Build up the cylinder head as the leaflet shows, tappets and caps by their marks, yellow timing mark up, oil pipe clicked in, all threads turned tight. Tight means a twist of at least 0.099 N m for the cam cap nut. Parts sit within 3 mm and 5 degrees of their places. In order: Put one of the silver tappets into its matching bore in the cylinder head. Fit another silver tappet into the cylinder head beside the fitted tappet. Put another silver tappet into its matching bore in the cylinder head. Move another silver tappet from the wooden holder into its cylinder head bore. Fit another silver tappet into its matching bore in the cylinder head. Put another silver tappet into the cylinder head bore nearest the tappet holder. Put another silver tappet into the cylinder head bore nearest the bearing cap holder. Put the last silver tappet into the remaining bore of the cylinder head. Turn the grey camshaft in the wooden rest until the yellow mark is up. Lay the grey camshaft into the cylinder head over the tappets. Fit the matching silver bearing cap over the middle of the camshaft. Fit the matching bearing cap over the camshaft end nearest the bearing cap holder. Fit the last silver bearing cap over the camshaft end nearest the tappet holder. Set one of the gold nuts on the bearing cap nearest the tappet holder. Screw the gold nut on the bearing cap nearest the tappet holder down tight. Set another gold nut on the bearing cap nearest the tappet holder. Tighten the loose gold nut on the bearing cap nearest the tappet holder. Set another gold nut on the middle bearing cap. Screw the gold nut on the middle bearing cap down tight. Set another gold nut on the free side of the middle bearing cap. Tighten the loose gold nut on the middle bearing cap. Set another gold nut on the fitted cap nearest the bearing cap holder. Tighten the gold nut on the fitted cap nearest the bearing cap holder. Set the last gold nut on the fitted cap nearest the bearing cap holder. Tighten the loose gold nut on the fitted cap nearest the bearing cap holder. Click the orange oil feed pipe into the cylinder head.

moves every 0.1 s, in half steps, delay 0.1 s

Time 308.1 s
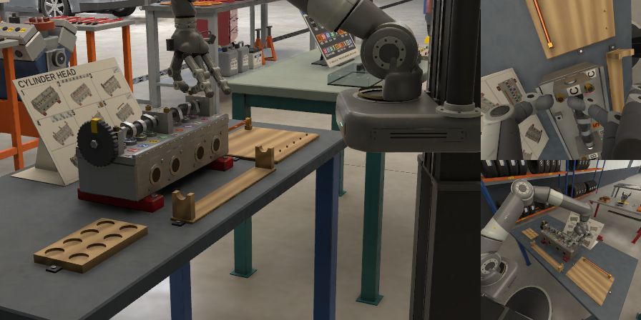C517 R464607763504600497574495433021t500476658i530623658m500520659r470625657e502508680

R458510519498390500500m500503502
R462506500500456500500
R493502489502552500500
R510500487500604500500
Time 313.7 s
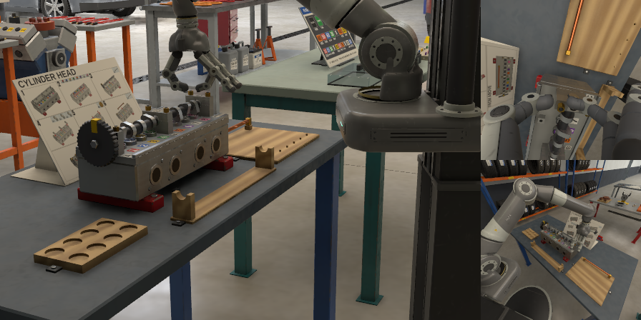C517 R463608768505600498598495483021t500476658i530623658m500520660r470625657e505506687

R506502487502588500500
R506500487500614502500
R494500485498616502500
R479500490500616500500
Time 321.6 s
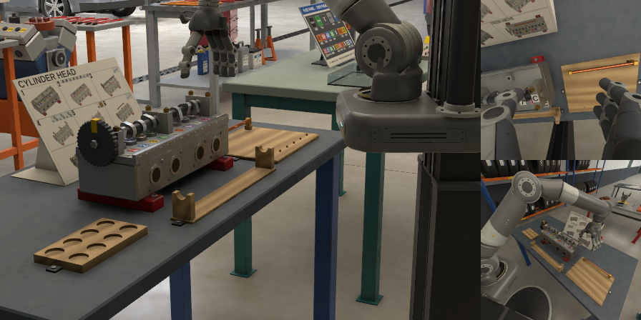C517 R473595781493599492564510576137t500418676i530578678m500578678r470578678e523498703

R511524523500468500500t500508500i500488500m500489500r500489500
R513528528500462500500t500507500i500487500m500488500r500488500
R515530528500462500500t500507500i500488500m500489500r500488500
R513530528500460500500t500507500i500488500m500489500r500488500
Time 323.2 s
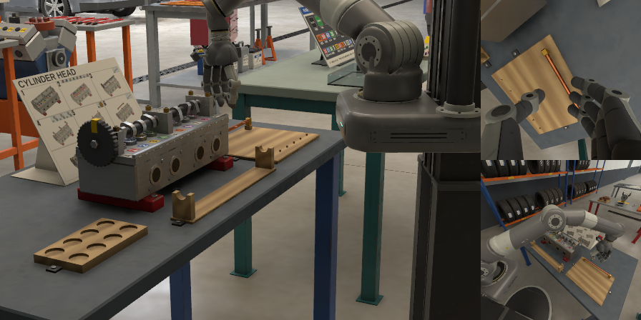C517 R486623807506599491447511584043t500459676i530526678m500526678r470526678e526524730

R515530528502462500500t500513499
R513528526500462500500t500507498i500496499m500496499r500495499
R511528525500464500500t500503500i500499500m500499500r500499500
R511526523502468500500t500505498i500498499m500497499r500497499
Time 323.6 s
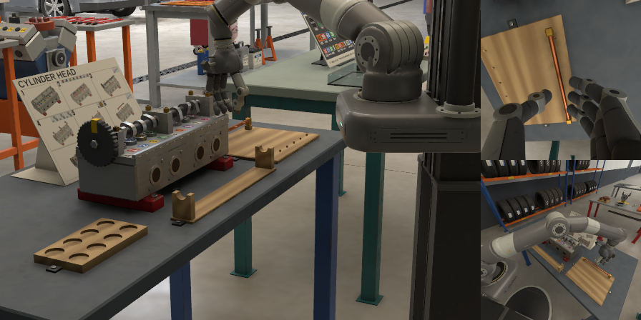C517 R489630813508599493424511564028t500471675i530522678m500523678r470522678e528531734

R508518517502476500500t500516495i500493498m500493498r500493498
R505512511500482500500t500501500i500501500m500501500r500501500
R505510511500486500500t500499502i500503501r500503501
R507510509500488500500
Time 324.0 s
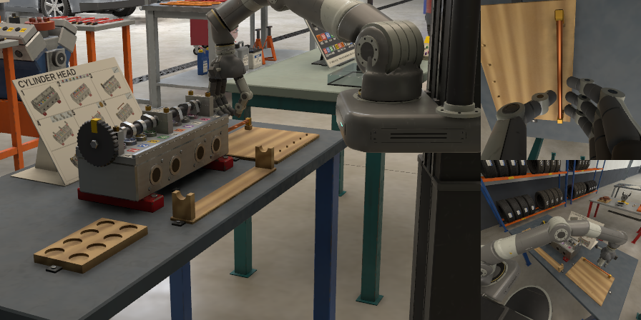C517 R491634817509599494413511548021t500477674i530521677m500521677r470521677e529537737

R503504506
hold
hold
hold
R502510498
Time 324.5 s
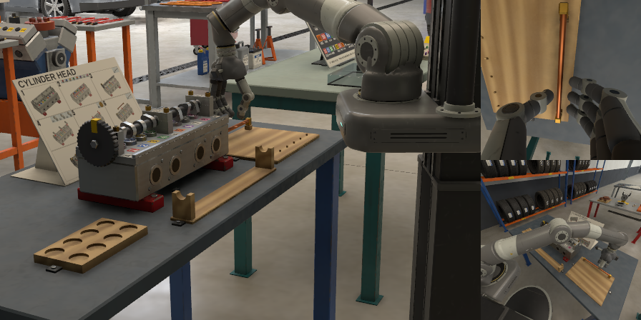C517 R492635818509599495412511546025t500474676i530523678m500523678r470523678e529538738

R502522498
R502528498
R502526500
R504524500
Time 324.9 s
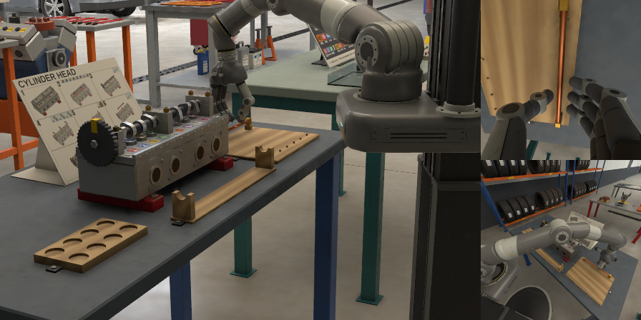C517 R492639818509599495412511546025t500474676i530523678m500523678r470523678e529539738

R502520500
R500512498
hold
R500500500
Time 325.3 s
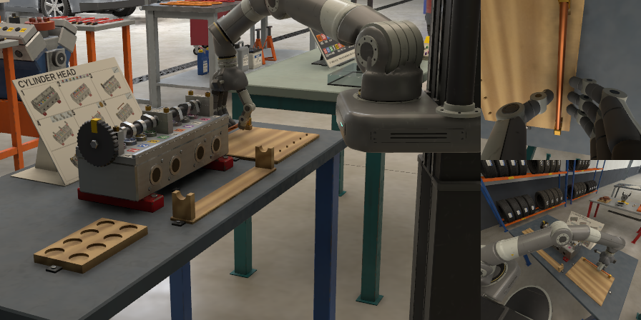C517 R493643818509599495412511546025t500474676i530523678m500523678r470523678e529541739

hold
Rt500505500i500496500m500496500r500496500
Rt500506500i500495500r500495500
Rt500506500m500495500r500495500
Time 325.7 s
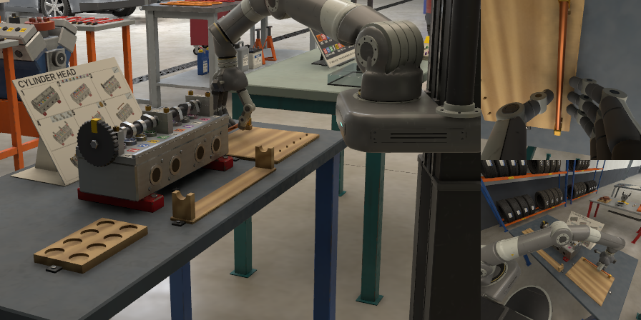C517 R493643818509599495412511546024t500475676i530523678m500522678r470523678e529541739

Rt500506500i500495500m500495500r500495500
Rt500506500i500495500m500495500r500495500
Rt500501500i500495500m500495500r500495500
Ri500495500m500495500r500495500
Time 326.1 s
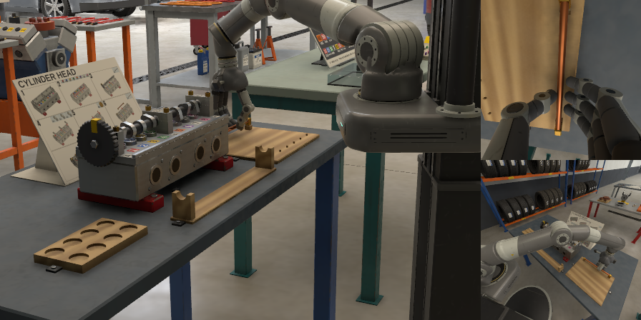C517 R493643818509599495412511546012t500481676i530517678m500516678r470516678e529541739

Ri500495500m500495500r500494500
Ri500495500m500499500r500499500
Rt500506498i500499499m500499499r500498499
Rt500514495i500496498m500496498r500496498
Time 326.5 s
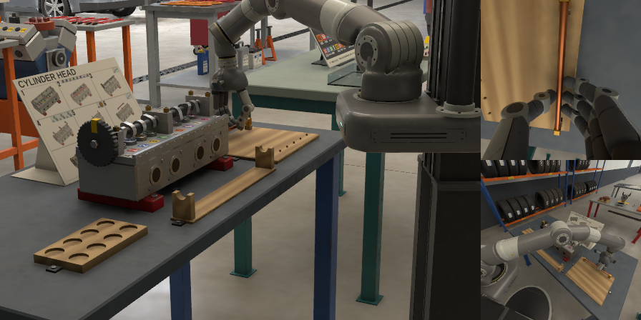C517 R493643818509599495412511546010t500480677i530512679m500513678r470512679e529541739

Rt500520491i500493496m500492496r500491496
Rt500521491i500491496m500490496r500490496
Ri500490496
R500496500t500519492r500489496
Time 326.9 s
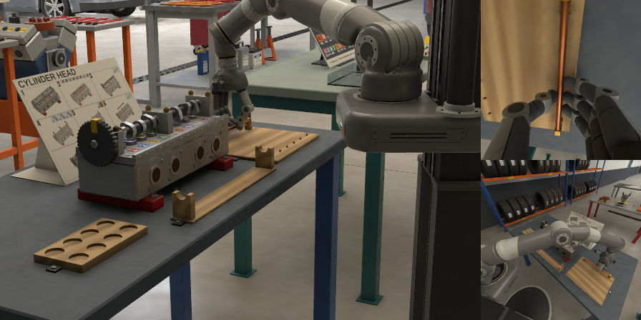C517 R493643818509599495412511546006t500483676i530512678m500512678r470512678e529541739

R500488500
R500476500
R500464498
R498452496
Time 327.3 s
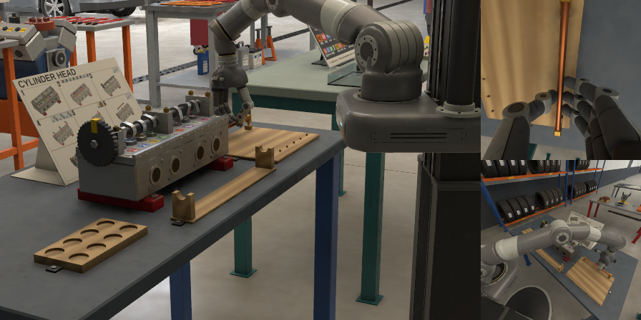C517 R493640818509599495412511546006t500483676i530513678m500512678r470512678e529540738

R492432485
R483408474
R476392461
R471386453
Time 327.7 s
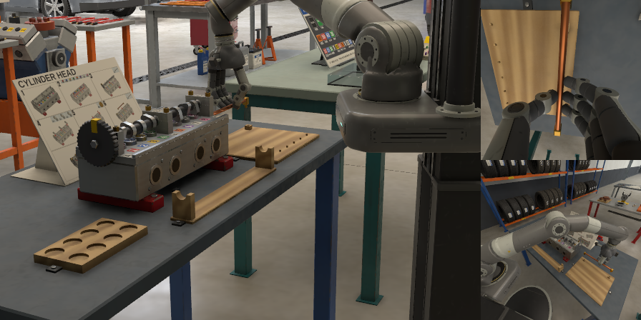C517 R490623814509599495412510546006t500483676i530513678m500512678r470512678e529529735

R468384448
R466388446
R461406435
R452428422
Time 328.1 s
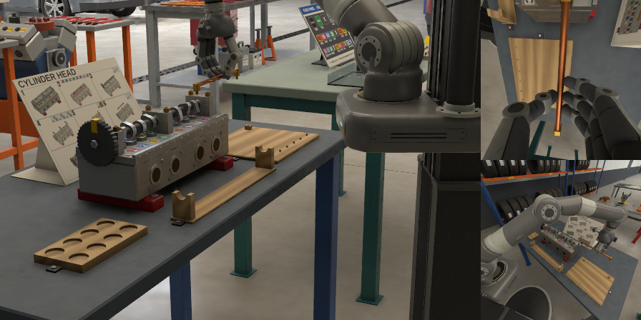C517 R483598802509600496412510546006t500483676i530513678m500512678r470512678e528513724

R440462407
R433490396
R430504392
R430506390
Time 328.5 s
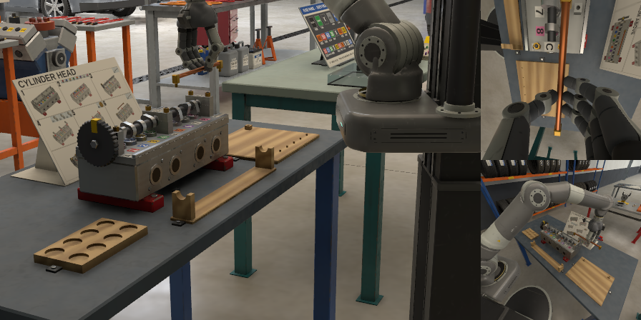C517 R467592778509599495412510546006t500483676i530513678m500512678r470512678e524501708

R432504390
R432504392
R432508392
R431512394
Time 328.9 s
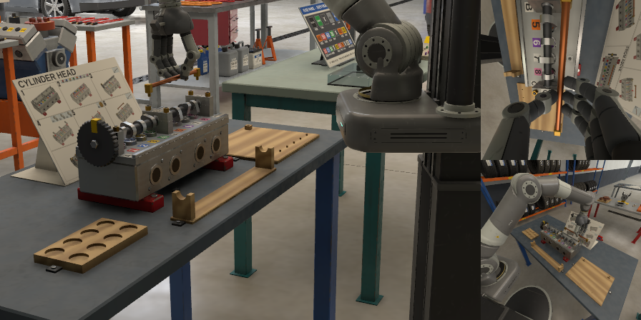C517 R454593757509599495412511546006t500483676i530513678m500512678r470512678e520498700

R433518394
R435524396
R445536413
R461548435
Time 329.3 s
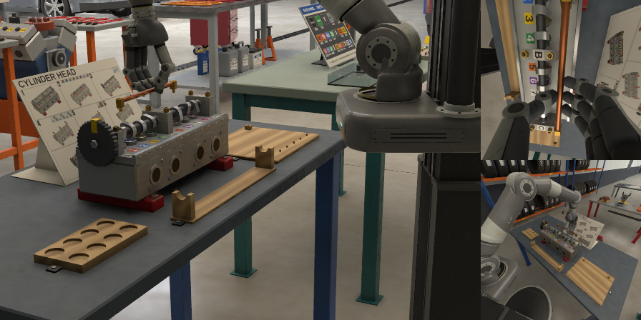C517 R439598733510599495412511546006t500483676i530513678m500512678r470512678e514498690

R480552466
R493542489
R500524498
R500506500
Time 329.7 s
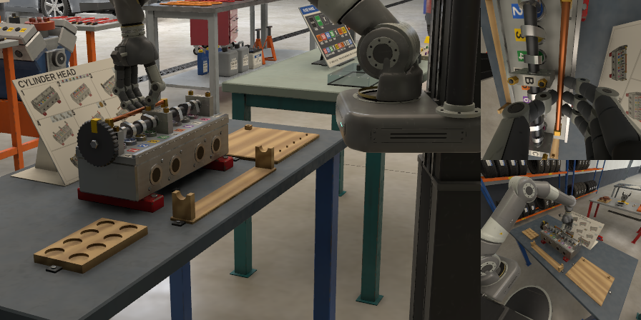C517 R435608726510599495412511546006t500483676i530513678m500512678r470512678e509502687

hold
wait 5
R500498502
hold
hold
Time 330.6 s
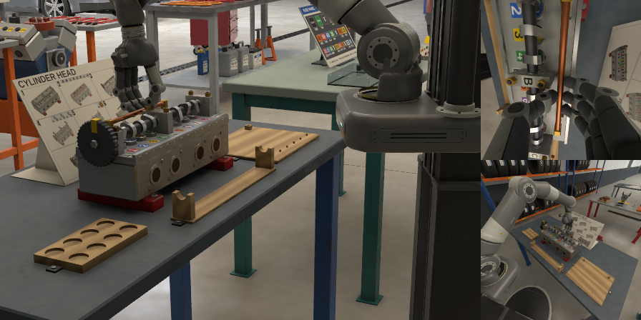C517 R435608727509599495412511546006t500483676i530513678m500512678r470512678e509502688

hold
R502502500502498504500
R502506500503498506500
R502508500
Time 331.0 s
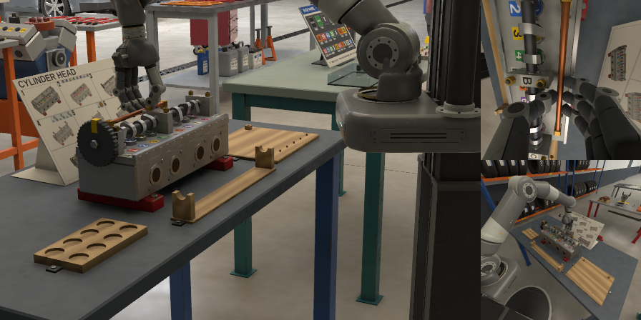C517 R435609727507600496411508545006t500483676i530513678m500512678r470512678e510501687

R500510498500500502500t500518492i500489495r500489495
R500512500
R500512500
hold
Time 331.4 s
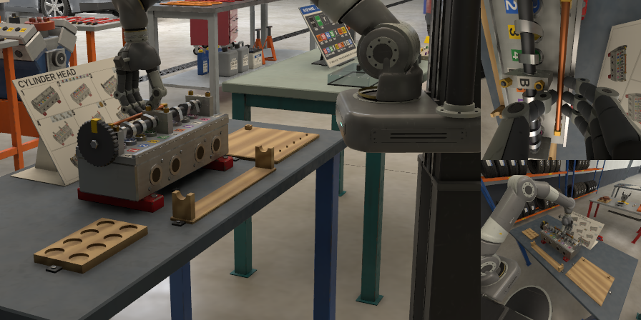C517 R435611727506600496411507545006t500483676i530512678m500512678r470512678e510501687

R500502500
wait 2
Rt500527487i500484493m500485494r500484493
R500500500t500534480i500480490m500481491r500480490
R500504500t500535480
R500510500i500479490m500481491
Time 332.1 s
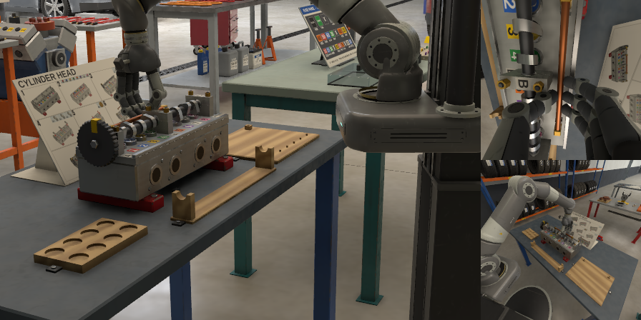C517 R435612727506600496411507545005t500483676i530512678m500512677r470512678e510501688

R500514500r500480490
R500520500
R500524500
R500530500t500535479i500481492r500480491
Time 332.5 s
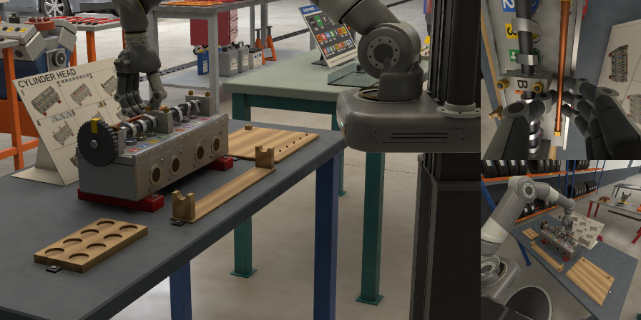C517 R435612727506600496411507545005t500484675i530512677m500512677r470511678e510502688

hold
hold
R500514500
R500500500
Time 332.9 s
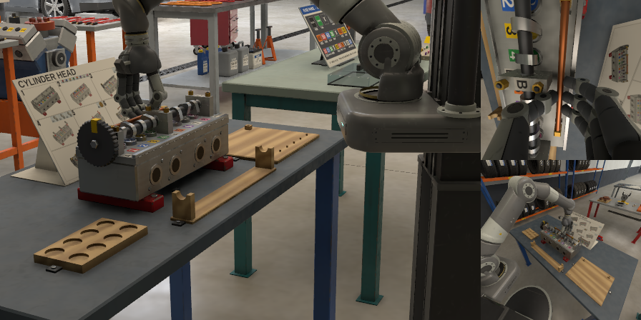C517 R435613727505600496411507545005t500484675i530512677m500511677r470511677e510502688

R500496500
R500492498
hold
R500492500
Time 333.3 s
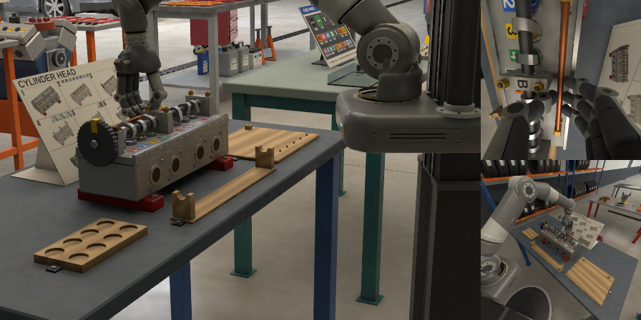C517 R435613727506600496411507545005t500484675i530512678m500512677r470512678e510502688

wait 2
R500494500t500519492i500490496m500490496r500490496
R500496500t500501500i500499500m500499500r500499500
Rt500499500i500502500m500501500r500501500
R500498498t500498500i500503500m500503500r500503500
Rt500497499i500504499m500504499r500504499
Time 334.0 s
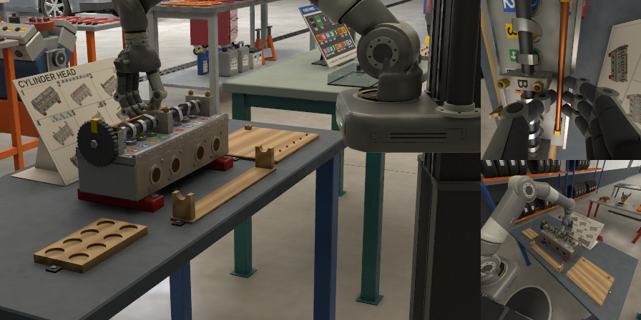C517 R435612727506600496411507545009t500481676i530514678m500514678r470513678e510501688

R500496500t500492500i500510500m500510500r500511500
R500476500t500483500i500517500m500518500r500518500
R502454500t500476501i500524501m500524501r500524501
R504430498t500472500i500527500m500527500r500527500
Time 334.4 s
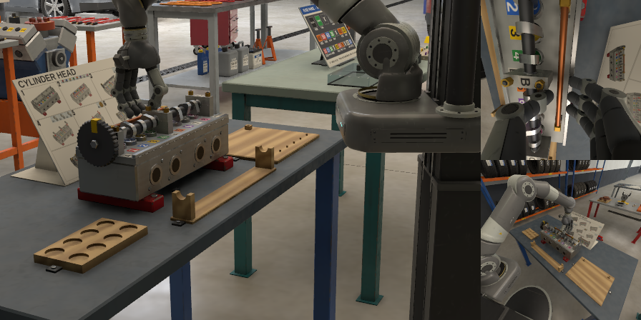C517 R435607727506600496411507545039t500467676i530529678m500530678r470530678e511499687

R505414494t500471500i500528500m500528500r500528500
R519406478500500500500t500477500i500523500m500523500r500523500
R535408460502498500500t500486500
R553422439502500502500
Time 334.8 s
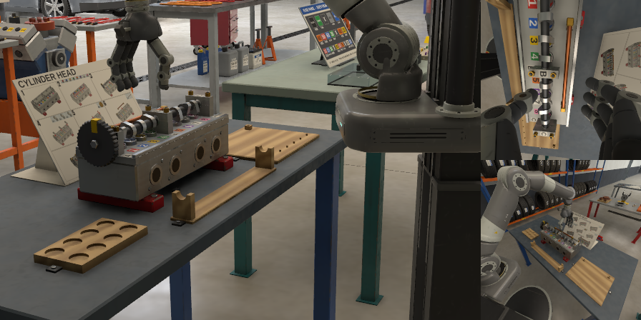C517 R438589724505600497411506545092t500442676i530557678m500556678r470557679e517493684

R567442425502500502500
R574452416502500502500
R576454414502500502500
R574458418502500502500
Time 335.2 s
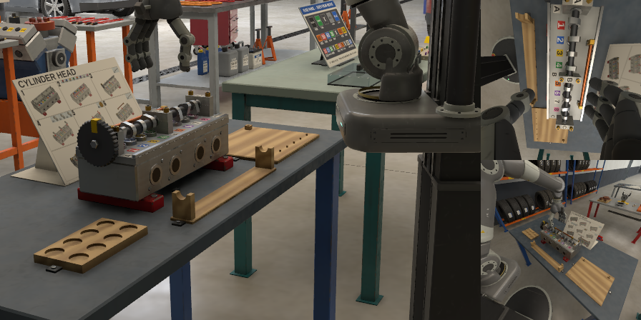C517 R452576707502600499411502545099t500438676i530560678m500560678r470560679e535478673

R569462425502500502500
R553472441
R535482460
R514492479
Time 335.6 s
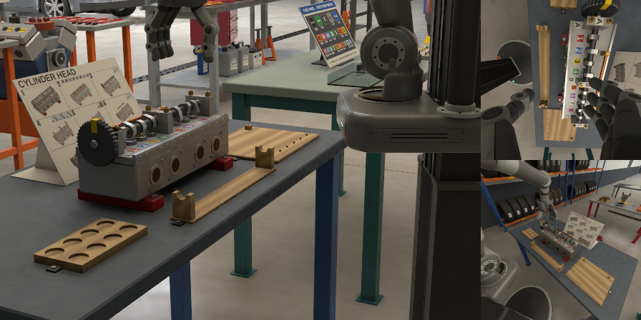C517 R466568692499600500411499545099t500438676i530560678m500560678r470560679e555470664

hold
hold
R500500502500500500500
hold
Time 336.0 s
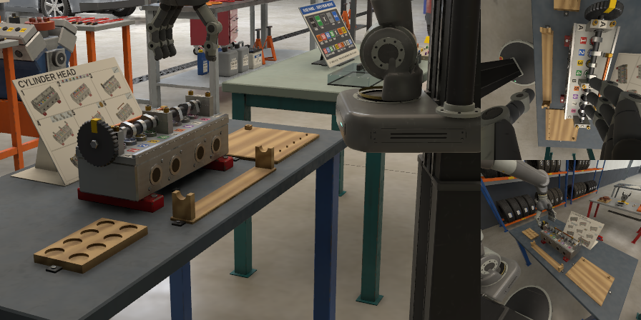C517 R467568690500600500411500545099t500438676i530560678m500560678r470560679e557469663

hold
hold
hold
hold
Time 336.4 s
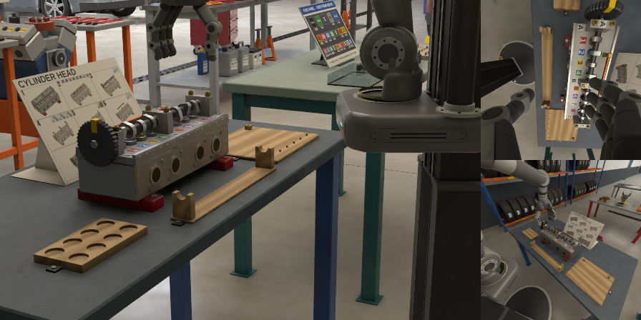C517 R467568691500600500411500545099t500438676i530560678m500560678r470560679e557469663

hold
hold
hold
hold
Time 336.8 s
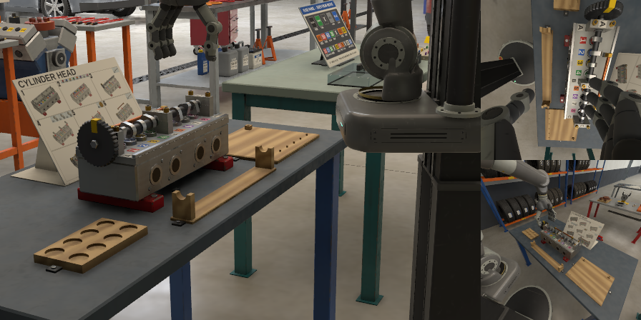C517 R467568691500600500411500545099t500438676i530560678m500560678r470560679e557469663

done
